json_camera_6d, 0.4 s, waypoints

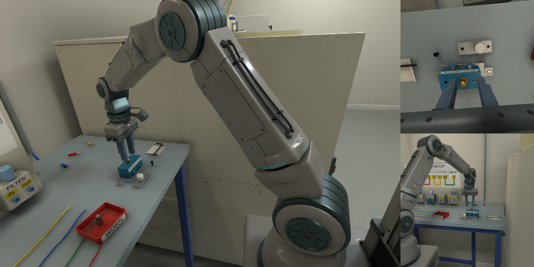R -243 67 713, 5 90 44, -25 44 -86, 35. Base. Camera 453, -5 -90 -44
{"arm": {"position": [-0.243, 0.067, 0.713], "rotation": [0.967, 0.071, -0.246, -0.252, 0.438, -0.863], "gripper": 0.035}, "base": [0.000, 0.000, 0.000]}

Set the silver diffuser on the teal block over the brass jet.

{"arm": {"position": [-0.204, 0.097, 0.681], "rotation": [0.967, 0.070, -0.246, -0.251, 0.438, -0.863], "gripper": 0.036}, "base": [0.000, 0.000, 0.000]}
